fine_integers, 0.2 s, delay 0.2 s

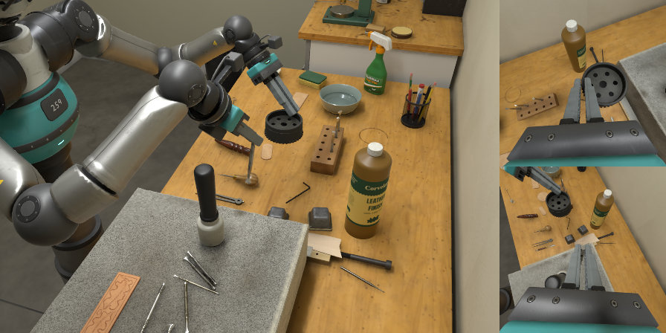R 495 28 415, 27 57 -78, 90 -44 -1, 7. L 506 297 313, 66 -22 -72, -31 -95 1, 7. Camera 717 -630 929, -25 72 -64, 95 31 -3
49469,2832,41543,-22630,-14059,-7989,671,50602,29677,31262,27710,-4315,11138,700

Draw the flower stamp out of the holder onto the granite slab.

49356,-6217,36300,-23470,-14169,-7134,476,50591,29669,31302,27704,-4305,11144,0
